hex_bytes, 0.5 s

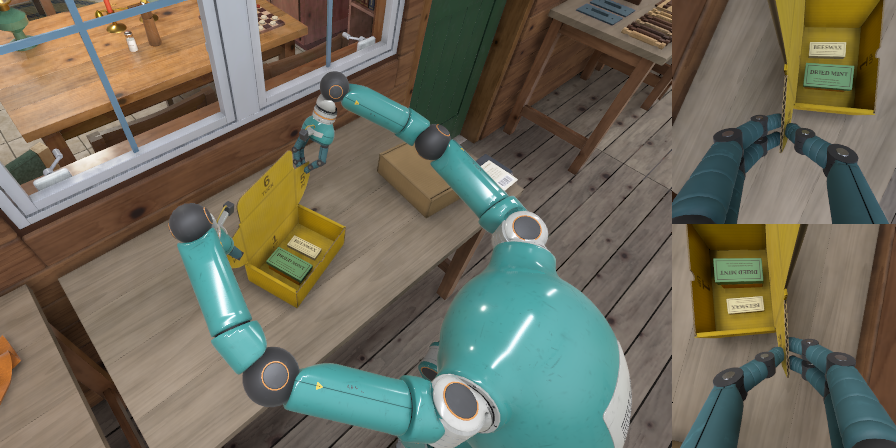R -50 805 830, -30 92 -24, -83 -13 55, 0, tips 0 -7 146, 12 9 147, -12 9 147. L -219 805 549, 6 92 39, 88 14 -45, 0, tips 0 9 145, 12 -7 147, -12 -8 147. Base. Camera 1006, 3 79 62, 100 -4 0

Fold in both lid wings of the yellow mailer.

8167B980379F7D494BFFF8008058018007FA7F58007F57FF8148457F88517D76C9FFF8007E97FA80080E7FD80081A7FF800800800
